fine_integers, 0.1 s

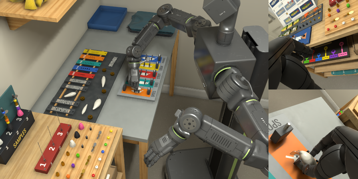R 396 -223 861, -2 -2 -100, 14 99 -2, 8, tips 12 26 104, 13 54 105, 5 38 52, -9 35 47, -18 35 43. L 381 390 1073, 0 0 -100, -99 -17 0, 81, tips 13 10 103, 18 -89 104, 3 -90 105, -11 -90 102, -24 -88 86. Base. Camera 519 1006 1963, -7 -74 -67, -99 11 -2
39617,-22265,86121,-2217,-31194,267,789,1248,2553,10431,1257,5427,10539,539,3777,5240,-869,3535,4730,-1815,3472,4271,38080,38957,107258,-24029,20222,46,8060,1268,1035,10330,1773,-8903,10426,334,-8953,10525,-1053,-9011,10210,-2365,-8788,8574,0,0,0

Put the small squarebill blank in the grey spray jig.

39609,-22280,86076,-2212,-31136,160,679,1248,2453,10431,1257,5527,10539,537,3780,5234,-869,3434,4730,-1781,3473,4258,38103,38957,107244,-24023,20215,48,8060,1268,1035,10330,1773,-8903,10426,334,-8953,10525,-1053,-9011,10210,-2365,-8788,8574,0,-2,0
